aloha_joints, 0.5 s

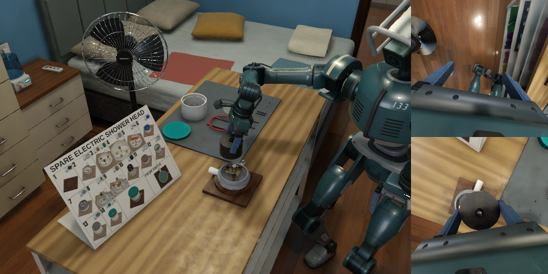R joints 81 51 -65 99 -108 105 73, 514 -289 971, 22 -12 -97, -50 -87 0, 81. L joints 135 52 -123 102 -64 90 -125, 436 276 1037, 1 0 -100, 22 -98 0, 110. Torso joints 325. Base. Camera 1212 490 1802, -47 -63 -61, -80 60 0
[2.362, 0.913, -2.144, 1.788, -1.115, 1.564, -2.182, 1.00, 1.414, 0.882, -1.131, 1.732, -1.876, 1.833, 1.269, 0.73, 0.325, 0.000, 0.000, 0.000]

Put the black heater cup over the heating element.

[2.362, 0.914, -2.144, 1.788, -1.115, 1.564, -2.183, 1.00, 1.375, 0.757, -1.174, 1.668, -1.945, 1.782, 1.339, 0.69, 0.325, 0.000, 0.000, 0.000]
